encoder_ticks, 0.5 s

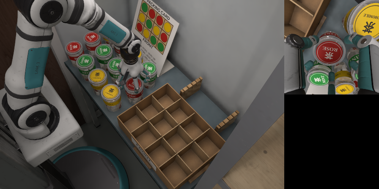R joints -4 23 125 0 32 -67, 479 30 163, 0 0 -100, 34 94 0, 98, tips 0 -57 147, 54 -17 147, 33 46 147, -34 46 147, -54 -17 147. Torso joints 799. Base. Camera 121 -552 1155, 30 43 -85, 80 -60 -2
2003,2306,3473,2051,2415,1290,98,0,-57,147,54,-17,147,33,46,147,-34,46,147,-54,-17,147,799,0,0,2048

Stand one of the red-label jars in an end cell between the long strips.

2015,2305,3473,2050,2417,1223,99,0,-58,147,54,-18,147,34,47,147,-34,46,147,-54,-18,147,799,0,0,2048
